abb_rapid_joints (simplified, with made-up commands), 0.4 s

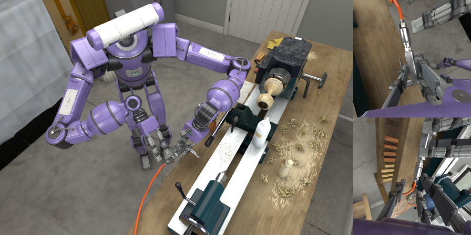R joints 85 51 -56 135 -146 94 -39, 553 10 141, 69 19 -70, 50 56 65, 36. L joints 70 73 -38 113 -83 73 -6, 536 125 92, 3 -47 -88, -85 -48 23, 22. Torso joints 423. Camera 1079 -7 1050, -60 13 -79, 28 96 -6
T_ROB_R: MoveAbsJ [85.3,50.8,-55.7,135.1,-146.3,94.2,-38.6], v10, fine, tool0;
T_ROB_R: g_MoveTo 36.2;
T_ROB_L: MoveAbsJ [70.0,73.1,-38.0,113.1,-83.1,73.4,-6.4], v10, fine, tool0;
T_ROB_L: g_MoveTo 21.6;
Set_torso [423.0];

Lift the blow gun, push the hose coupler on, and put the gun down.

T_ROB_R: MoveAbsJ [82.7,58.6,-52.0,138.7,-142.8,90.7,-40.2], v150, fine, tool0;
T_ROB_L: MoveAbsJ [78.9,66.9,-45.7,109.2,-93.7,82.1,-0.2], v100, fine, tool0;
T_ROB_L: g_MoveTo 0.0;
